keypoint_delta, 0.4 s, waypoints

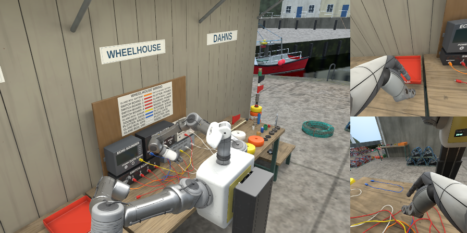R 5 990 1553, 41 77 49, 76 0 -65, 16, tips 15 28 135, 17 74 136, 7 47 80, -11 43 71. L -346 915 1037, 12 91 40, 96 0 -29, 16, tips 15 -28 134, 16 -74 135, 7 -47 80, -11 -44 71. Base. Camera 1168, -1 38 92, 100 3 0

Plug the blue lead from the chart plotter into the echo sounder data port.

R503520507561500442528500429t500500500i500500499m500500500r500500500 L500500500495500502504500500t500500500i500500500m500500500r500500499
